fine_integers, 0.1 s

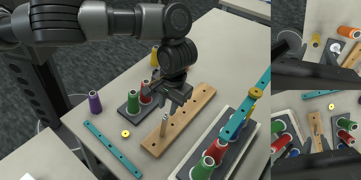R 641 -255 193, 0 0 -100, -90 44 0, 31. L 520 154 144, 0 0 -100, 90 -44 0, 60. Base. Camera 657 -658 715, -19 64 -75, 96 28 0
64065,-25519,19293,-16557,26643,9,3083,52034,15409,14367,26616,16643,-26,6002,0,0,0

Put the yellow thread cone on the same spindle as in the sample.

64045,-25548,16546,-16590,26704,-46,3083,51958,15378,13084,26621,16644,-27,6002,4,0,-1
